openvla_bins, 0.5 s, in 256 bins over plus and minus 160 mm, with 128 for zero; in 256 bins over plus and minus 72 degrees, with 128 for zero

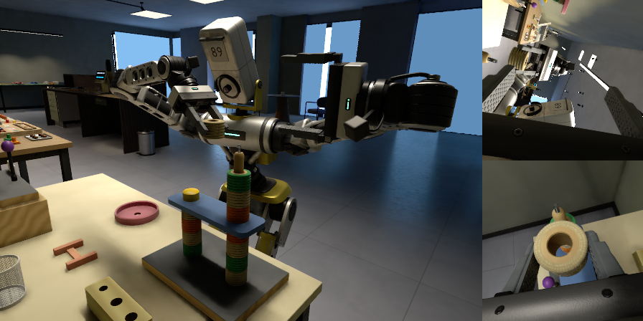R -66 -78 702, 54 78 -32, -68 19 -70, 54. L 81 -112 511, -86 -18 48, -3 -92 -40, 110. Base. Camera 533, 2 -96 -28

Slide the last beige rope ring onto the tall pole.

135 124 122 128 128 128 103 128 128 128 128 128 128 255 128 128 128
